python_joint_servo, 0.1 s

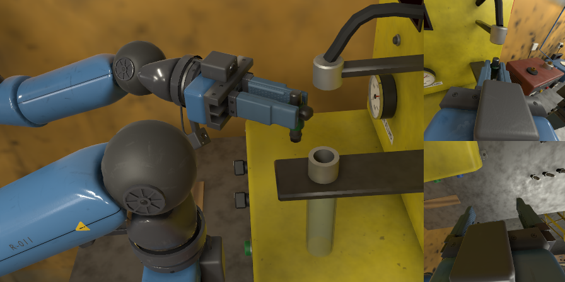R joints 0 49 65 0 -114 0, 682 -216 264, 0 0 -100, 0 -100 0, 94. L joints -15 36 74 31 -27 -30, 814 -33 397, 88 -47 -5, -48 -88 -2, 19. Torso joints 817. Camera 767 -487 738, -9 76 -64, 99 2 -12
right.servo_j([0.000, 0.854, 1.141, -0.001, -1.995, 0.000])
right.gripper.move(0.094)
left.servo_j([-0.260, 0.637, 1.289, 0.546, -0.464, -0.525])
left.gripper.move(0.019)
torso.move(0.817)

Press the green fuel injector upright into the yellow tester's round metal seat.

right.servo_j([0.000, 0.854, 1.140, -0.001, -1.995, 0.000])
left.servo_j([-0.260, 0.637, 1.289, 0.546, -0.465, -0.526])
left.gripper.move(0.000)
